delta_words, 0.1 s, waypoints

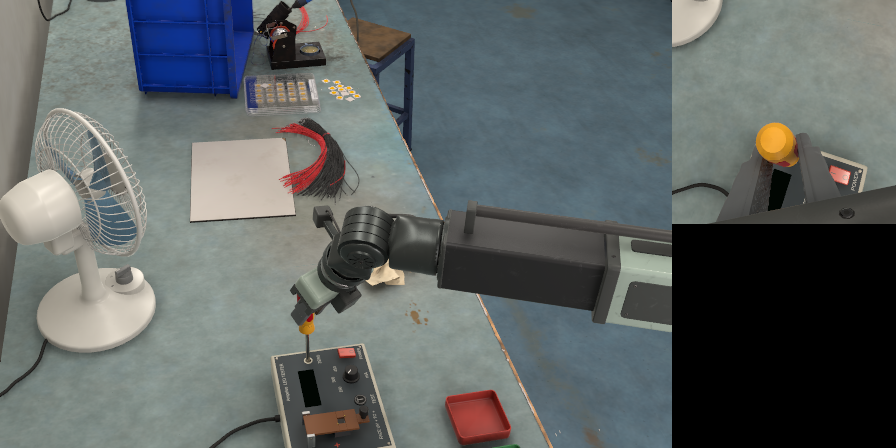R -34 929 954, -32 88 36, 75 -1 66, 25. Camera 1854, 1 62 78, 100 -1 0

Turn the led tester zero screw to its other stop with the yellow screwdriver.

R down 6 tipleft 1 close 25
